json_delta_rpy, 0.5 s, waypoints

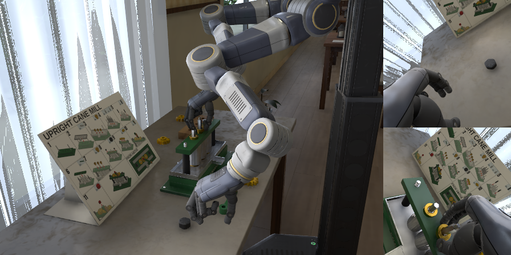R 399 94 170, 2 1 -100, 94 34 3, 23, tips 15 28 124, 24 66 125, 6 66 125, -10 43 56, -22 42 51. L 310 536 132, 0 0 -100, -100 1 0, 45, tips 14 -17 124, 24 -77 125, 6 -77 125, -10 -41 66, -21 -39 60. Base. Camera 241 1200 622, 15 -91 -37, -99 -15 -3

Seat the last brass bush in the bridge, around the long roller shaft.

{"right": {"position": {"x": -0.3, "y": 0.1, "z": -3.9}, "grip": 0.38, "thumb": {"thumb_x": 0.0, "thumb_y": -7.5, "thumb_z": -0.2}, "index": {"index_x": -0.5, "index_y": 6.4, "index_z": 0.1}, "middle": {"middle_x": 0.0, "middle_y": 7.1, "middle_z": 0.2}, "ring": {"ring_x": 0.0, "ring_y": -1.5, "ring_z": 4.0}, "little": {"little_x": 0.0, "little_y": -1.5, "little_z": 3.5}}, "left": {"position": {"x": -0.1, "y": 0.1, "z": 0.0}, "thumb": {"thumb_x": 0.1, "thumb_y": 0.1, "thumb_z": 0.0}, "index": {"index_x": 0.0, "index_y": -0.6, "index_z": 0.6}, "middle": {"middle_x": 0.4, "middle_y": -0.1, "middle_z": -0.1}, "little": {"little_x": 0.3, "little_y": 0.0, "little_z": 0.1}}, "base": {"forward": -0.1, "left": 0.1, "turn_left": 0.0}}
